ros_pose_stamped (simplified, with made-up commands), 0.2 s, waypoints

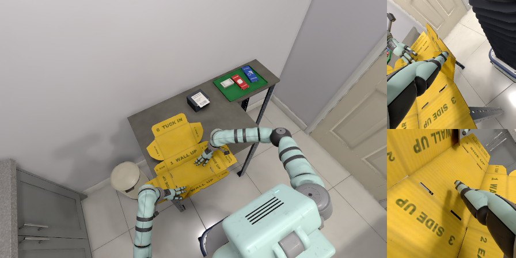R 507 -96 810, -1 -21 -98, 10 97 -21, 25, tips 47 87 62, 23 121 82, 5 129 85. L 405 201 844, 0 15 -99, -2 99 15, 25, tips 47 -87 62, 22 -120 82, 3 -130 85. Base. Camera 132 133 1852, 49 -20 -85, -48 -88 -7
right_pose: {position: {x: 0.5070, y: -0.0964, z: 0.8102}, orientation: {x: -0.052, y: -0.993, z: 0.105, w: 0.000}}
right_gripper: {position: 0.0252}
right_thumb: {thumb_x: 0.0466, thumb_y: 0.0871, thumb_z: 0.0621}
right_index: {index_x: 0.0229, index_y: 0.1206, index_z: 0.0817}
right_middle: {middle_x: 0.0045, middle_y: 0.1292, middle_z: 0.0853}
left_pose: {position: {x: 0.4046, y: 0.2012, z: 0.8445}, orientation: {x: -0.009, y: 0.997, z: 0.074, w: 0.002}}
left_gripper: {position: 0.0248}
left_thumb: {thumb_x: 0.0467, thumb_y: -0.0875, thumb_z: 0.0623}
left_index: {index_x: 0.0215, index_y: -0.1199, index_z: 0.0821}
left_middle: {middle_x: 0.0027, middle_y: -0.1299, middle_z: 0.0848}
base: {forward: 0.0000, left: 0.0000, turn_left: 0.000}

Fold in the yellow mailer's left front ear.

right_pose: {position: {x: 0.5036, y: -0.0985, z: 0.8022}, orientation: {x: -0.042, y: -0.991, z: 0.130, w: 0.009}}
right_gripper: {position: 0.0098}
right_thumb: {thumb_x: 0.0475, thumb_y: 0.0866, thumb_z: 0.0626}
right_index: {index_x: 0.0223, index_y: 0.1211, index_z: 0.0811}
right_middle: {middle_x: 0.0110, middle_y: 0.1127, middle_z: 0.0997}
left_pose: {position: {x: 0.4162, y: 0.2120, z: 0.8495}, orientation: {x: -0.009, y: 0.998, z: 0.069, w: 0.000}}
left_gripper: {position: 0.0239}
left_thumb: {thumb_x: 0.0463, thumb_y: -0.0873, thumb_z: 0.0622}
left_index: {index_x: 0.0222, index_y: -0.1204, index_z: 0.0816}
left_middle: {middle_x: 0.0035, middle_y: -0.1286, middle_z: 0.0853}
base: {forward: -0.0002, left: 0.0006, turn_left: 0.001}
